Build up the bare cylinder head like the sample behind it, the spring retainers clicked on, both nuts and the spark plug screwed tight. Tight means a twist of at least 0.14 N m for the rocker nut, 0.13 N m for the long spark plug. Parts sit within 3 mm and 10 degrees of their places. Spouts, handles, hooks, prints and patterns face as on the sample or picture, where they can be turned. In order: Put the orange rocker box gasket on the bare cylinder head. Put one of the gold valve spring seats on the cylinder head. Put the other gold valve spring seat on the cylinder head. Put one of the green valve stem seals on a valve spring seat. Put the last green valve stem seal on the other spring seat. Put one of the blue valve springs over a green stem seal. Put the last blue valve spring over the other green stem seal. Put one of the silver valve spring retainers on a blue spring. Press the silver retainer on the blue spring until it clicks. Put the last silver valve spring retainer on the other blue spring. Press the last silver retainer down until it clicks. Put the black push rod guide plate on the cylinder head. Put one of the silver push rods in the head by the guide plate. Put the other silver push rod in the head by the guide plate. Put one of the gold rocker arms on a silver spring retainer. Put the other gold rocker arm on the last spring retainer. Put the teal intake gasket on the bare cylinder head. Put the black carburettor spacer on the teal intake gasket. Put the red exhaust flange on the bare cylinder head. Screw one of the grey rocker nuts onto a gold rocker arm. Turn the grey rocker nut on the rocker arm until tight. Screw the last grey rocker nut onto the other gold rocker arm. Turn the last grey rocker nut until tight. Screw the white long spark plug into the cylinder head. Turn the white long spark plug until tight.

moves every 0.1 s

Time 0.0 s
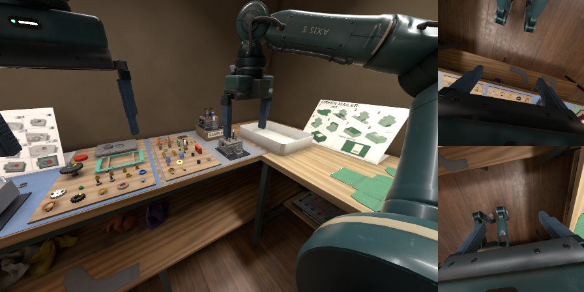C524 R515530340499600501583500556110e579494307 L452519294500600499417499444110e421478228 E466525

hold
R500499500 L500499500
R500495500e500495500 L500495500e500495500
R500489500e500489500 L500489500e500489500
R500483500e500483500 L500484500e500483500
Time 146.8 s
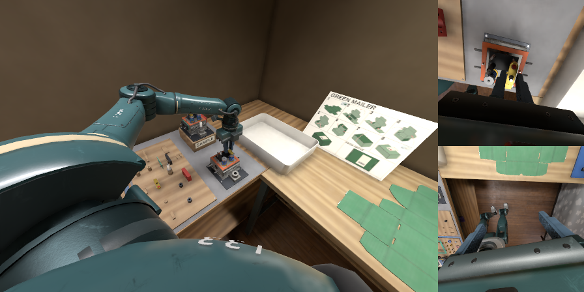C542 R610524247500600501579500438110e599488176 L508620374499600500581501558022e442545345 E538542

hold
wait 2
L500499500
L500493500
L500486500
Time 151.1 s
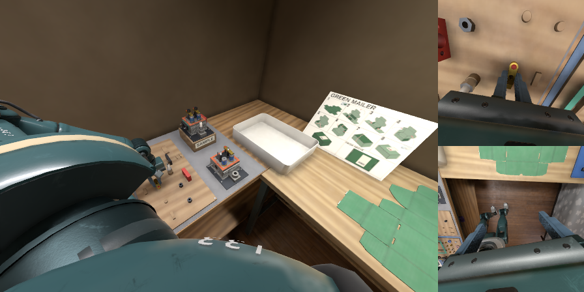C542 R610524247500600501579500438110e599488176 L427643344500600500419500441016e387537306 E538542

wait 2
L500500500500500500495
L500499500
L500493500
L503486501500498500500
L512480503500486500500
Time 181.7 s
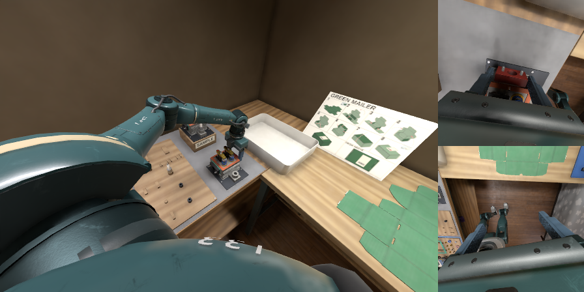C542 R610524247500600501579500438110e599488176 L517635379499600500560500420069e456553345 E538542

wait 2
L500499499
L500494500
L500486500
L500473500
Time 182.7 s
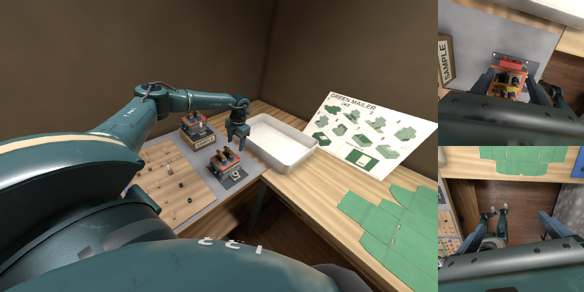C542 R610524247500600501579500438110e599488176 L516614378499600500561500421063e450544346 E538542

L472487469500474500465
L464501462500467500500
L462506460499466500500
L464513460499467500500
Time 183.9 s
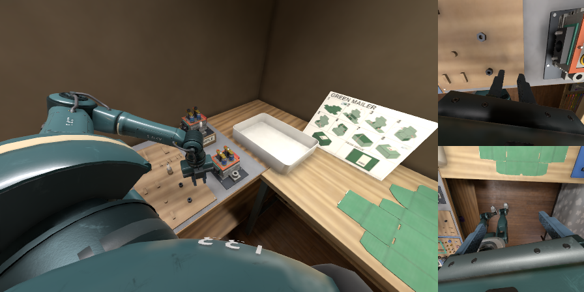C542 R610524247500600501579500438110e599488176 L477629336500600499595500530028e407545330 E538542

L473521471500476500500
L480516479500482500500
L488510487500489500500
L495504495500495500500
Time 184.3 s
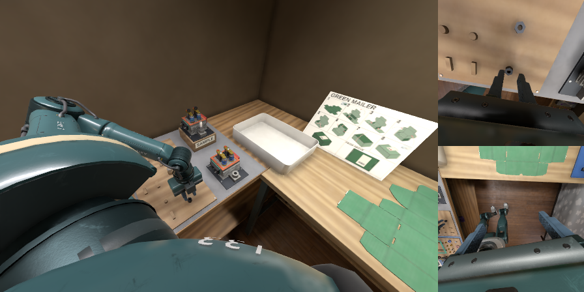C542 R610524247500600501579500438110e599488176 L468637325500600499582501557028e402545325 E538542

hold
L500500500
hold
L500501500
L500504500
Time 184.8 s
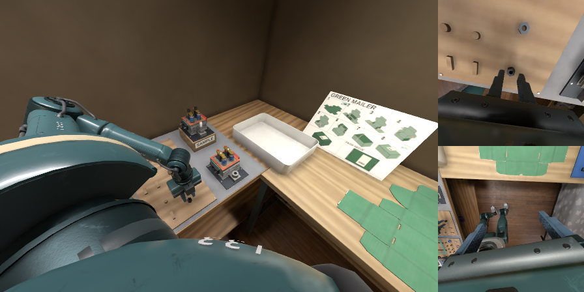C542 R610524247500600501579500438110e599488176 L467637324500600499581501559028e401545325 E538542

L501507499
L501511499
L500513500
L500511500
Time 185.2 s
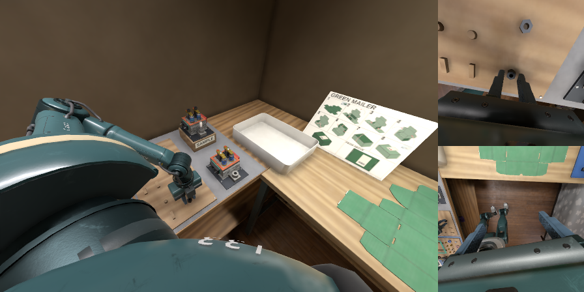C542 R610524247500600501579500438110e599488176 L467642324500600499581501559028e403546326 E538542

L500509500
hold
hold
hold
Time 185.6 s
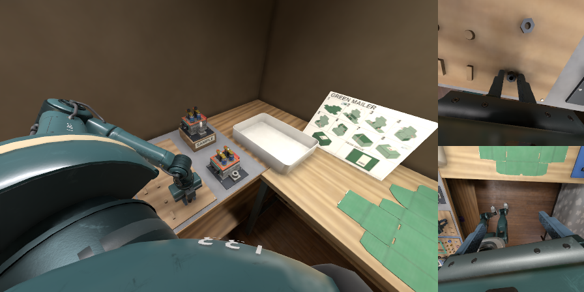C542 R610524247500600501579500438110e599488176 L467644324500600499581501559028e404547327 E538542

L500500500501500500481
hold
L500500500
hold
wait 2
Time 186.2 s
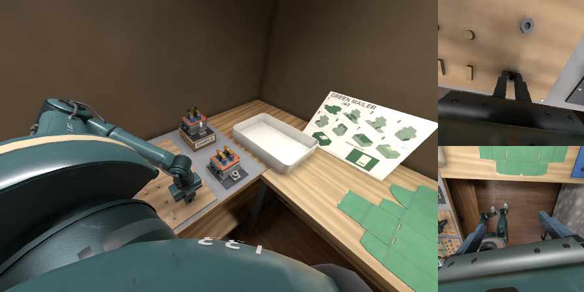C542 R610524247500600501579500438110e599488176 L467644324500600500581500559016e404547327 E538542

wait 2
L500497500
L500492500
L504484504500498500500
L510475512499494500500
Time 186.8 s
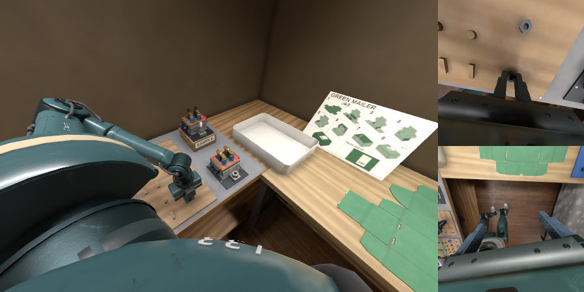C542 R610524247500600501579500438110e599488176 L467640325500600500580500560016e403546326 E538542

L517471521499490500500
L524472528500486500500
L528473533500483500500e519497516
L529473535500483500500e521495517
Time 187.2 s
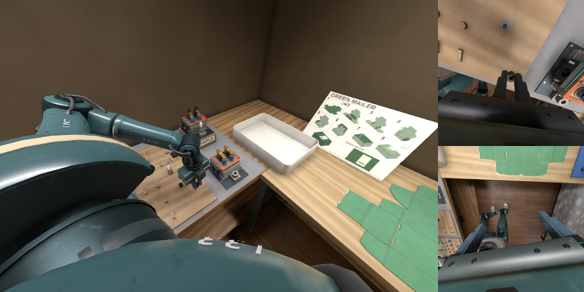C542 R610524247501600501579500438110e599488176 L475630334500600499570501572016e407545330 E538542

L529473535500483500500
L528474534500483500500
L528473534500483500500
L529473535500483500500
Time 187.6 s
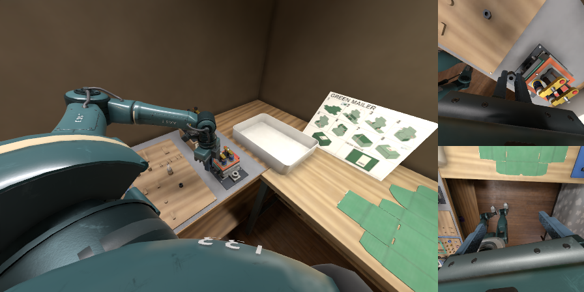C542 R610524247501600501579500438110e599488176 L488618350500600499547501588016e417544336 E538542

L529477535500482500500
L531483537500481500500e533496515
L531491536501482500500e536497514
L529496534501483500500e536498512
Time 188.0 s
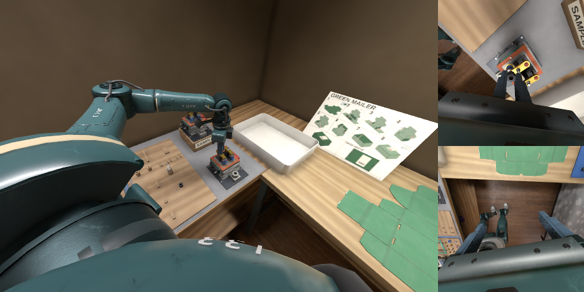C542 R610524247500600501579500438110e599488176 L501611365499600499523501597016e431542342 E538542

L523499528501486500500
L515500519501491500500
L508501510501495500500
hold
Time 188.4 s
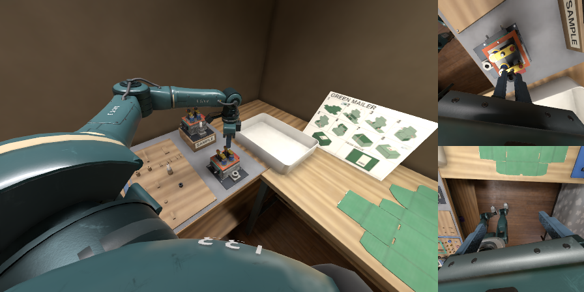C542 R610524247500600501579500438110e599488176 L508610373499600499509501600016e440543345 E538542

L500500501
hold
hold
L500502500
L500504500
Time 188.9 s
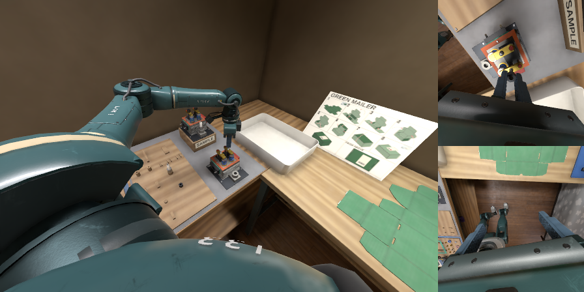C542 R610524247500600501579500438110e599488176 L508611374499600500507500600016e440543345 E538542

L500507500
L500508500
L501508500
L501507500
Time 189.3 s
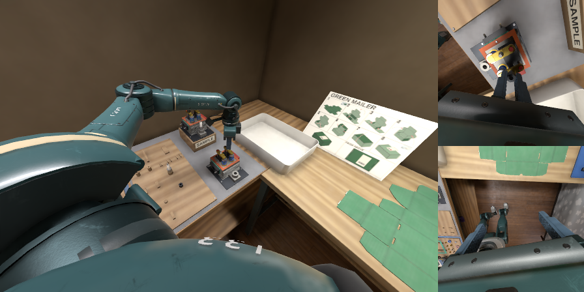C542 R610524247500600501579500438110e599488176 L509614374499600500508500600016e441544345 E538542

L500506500
L499505500500504500500
L500503500500524500500
L500502500500546500500
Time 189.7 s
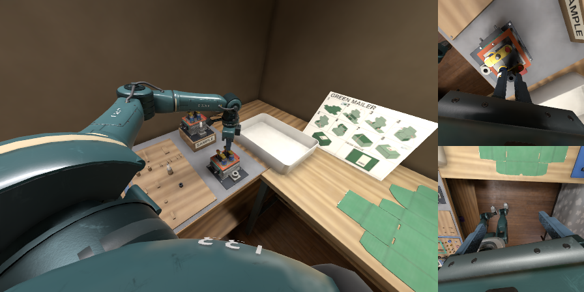C542 R610524247500600501579500438110e599488176 L509615374499600500529500596016e441545345 E538542

L500502500500559500500
L500502500500561500500
L500502500500561500500
L500502500500562500500e500498500
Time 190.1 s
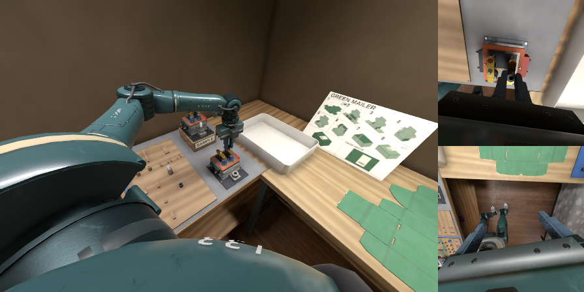C542 R610524247500600501579500438110e599488176 L509615374499600500587501550016e441545345 E538542

L500502500500562500500
L500502500500562500500
L500502500500561500500
L500502500500561500500
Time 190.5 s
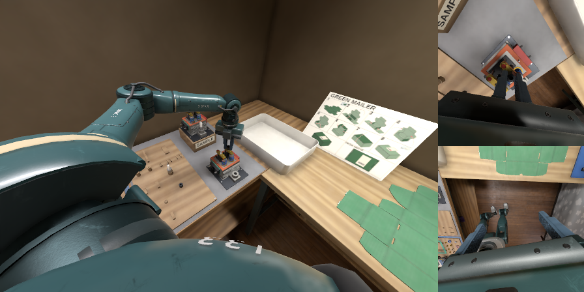C542 R610524247501600501579500438110e599488176 L508616374499600500590500456016e441545345 E538542

L500502500500561500500
L500502500500562500500e502498501
L500502500500562500500
L500502500500561500500
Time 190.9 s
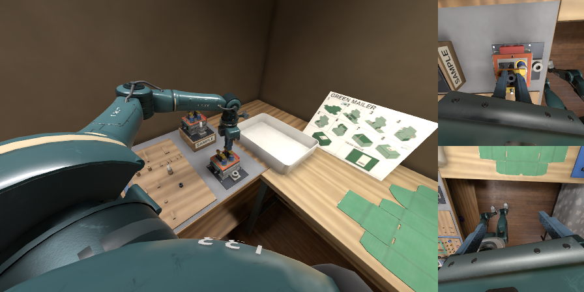C542 R610524247500600501579500438110e599488176 L508615374500600500535500406016e441544345 E538542

L500502500500561500500
L500502500500562500500
L501502500500562500500
L501502500500562500500e501499500
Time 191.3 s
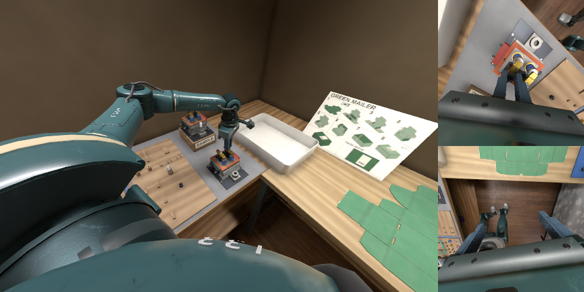C542 R610524247500600501579500438110e599488176 L508615374500600500442499419016e441545345 E538542

L501502500500561500500
L501502500500562500500
L500502500500561500500
L500502500500561500500
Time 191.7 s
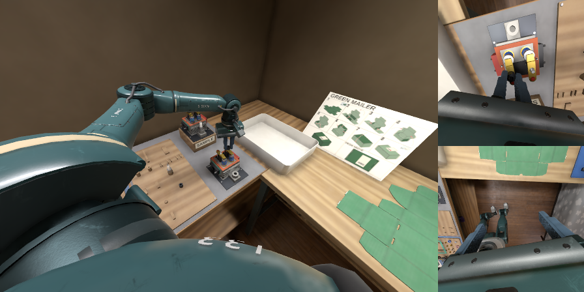C542 R610525247500600501579500438110e599488176 L508616374500600500400500492016e441545345 E538542

L500502500500561500500e499496500
L500502500500562500500
L500502499500562500500
L500502499500557500500
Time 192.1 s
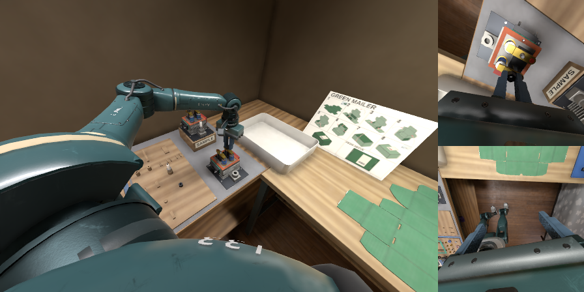C542 R610523247500600501579500438110e599488176 L508615374500600500430500571016e441543345 E538542

L500502500500537500500
L500502500500515500500
hold
hold
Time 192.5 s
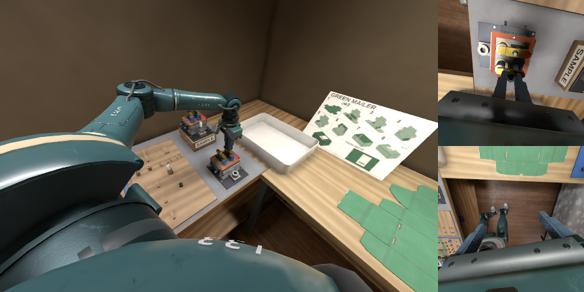C542 R610524247501600501579500438110e599488176 L509615374499600500447500585016e441543345 E538542

L500502500500500500510
L500502500500500500509
L500501500
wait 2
L500498500
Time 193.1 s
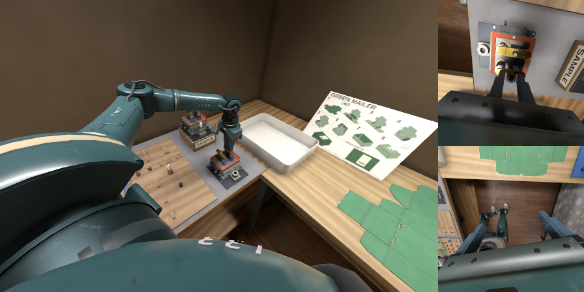C542 R610524247500600501579500438110e599488176 L509616374499600500447500585025e441543345 E538542

L500496500500496500500
L500496500500476500500
L500498500500454500500
L500500500500442500500
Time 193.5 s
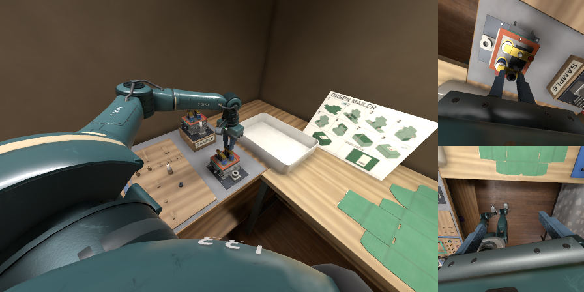C542 R610524247500600501579500438110e599488176 L508614374499600500423500563025e441543345 E538542

L500500500500439500500e500498500
L500500500500439500500
L500500500500439500500
L500500500500439500500
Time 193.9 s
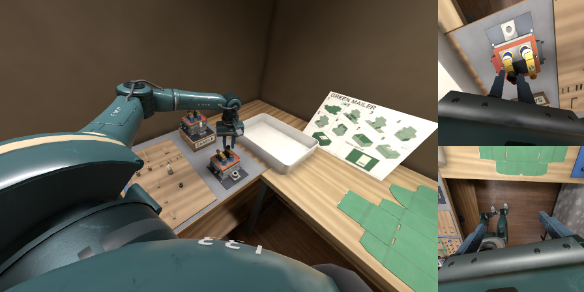C542 R610524247501600501579500438110e599488176 L508615374499600500400499492025e441544345 E538542

L500500500500440500500
L500500500500440500500
L499501500500439500500e500499500
L499500500500439500500
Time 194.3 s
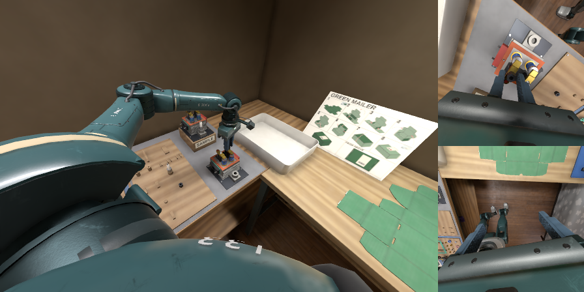C542 R610524247500600501579500438110e599488176 L509615374499600500441499419025e441544345 E538542

L500500500500439500500
L500500500500439500500
L500500500500439500500
L500500500500439500500e499496500
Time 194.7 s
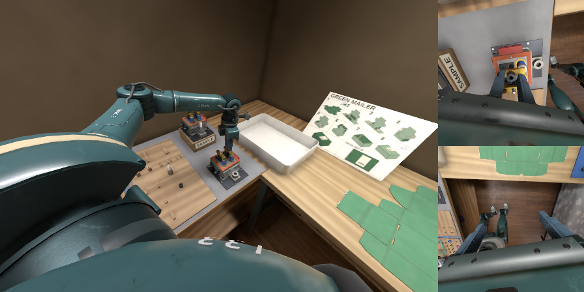C542 R610525247500600501579500438110e599488176 L508615374500600499535500406025e441545345 E538542

L500500499500439500500
L501499500500440500500
L500500500500439501500
L500500500500439501500
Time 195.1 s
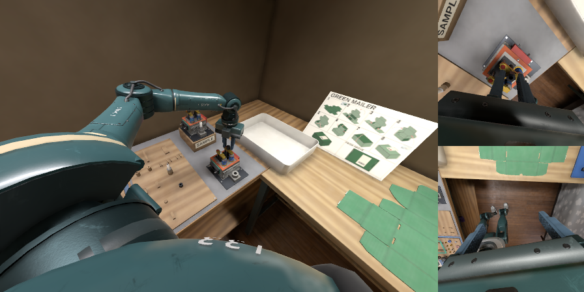C542 R610524247500600501579500438110e599488176 L508615374499600499594500467025e441544345 E538542

L500500500500439500500
L500500500500439500500
L499501500500439500500
L500500500500439500500e500499500
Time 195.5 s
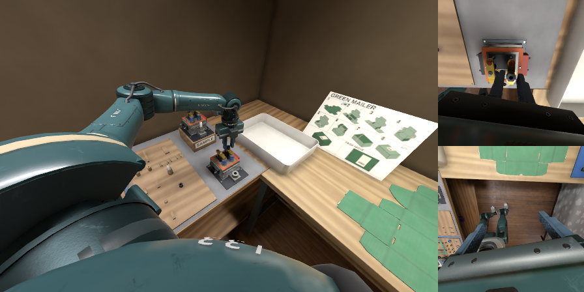C542 R610524247500600501579500438110e599488176 L508615374499600499591501541025e441545345 E538542

L500500500500442500484
L500500500500463500500
hold
hold
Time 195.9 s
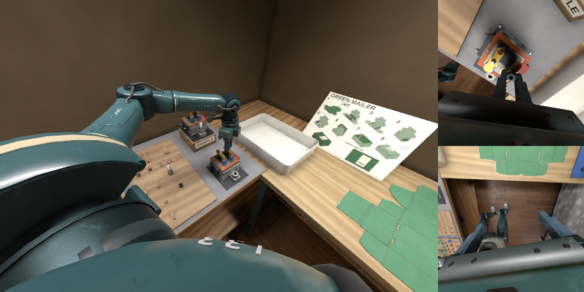C542 R610524247500600501579500438110e599488176 L508615374500600499547501588017e441545345 E538542

L500500500500500500500
hold
L500500500500504500500
L499500500500524500500
L499500500500546500500
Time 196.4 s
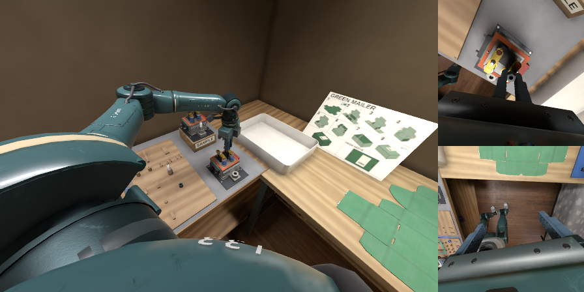C542 R610524247500600501579500438110e599488176 L508615374500600499558501581016e440545345 E538542

L499500500500558500500
L500500500500561500500e502496501
L500500500500561500500
L500500500500560500500
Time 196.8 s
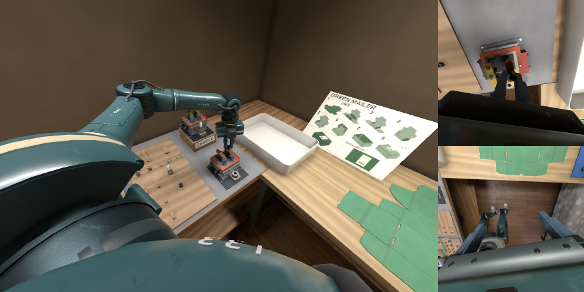C542 R610524247500600501579500438110e599488176 L508615374499600499599501510016e441543345 E538542

L500500500500561500500
L500500500500562500500
L500500500500561500500
L500500500500561500500
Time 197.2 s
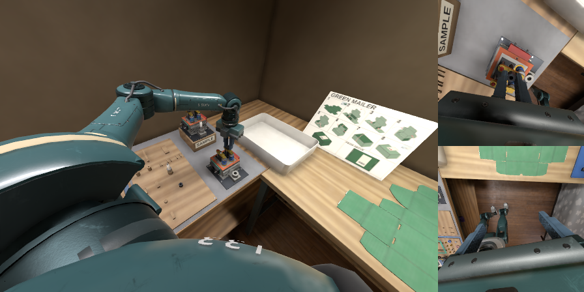C542 R610524247500600501579500438110e599488176 L508615374499600499572500431016e441544345 E538542

L500500500500561500500e500497500
L500500500500561500500
L500500500500561500500
L500500500500561500500
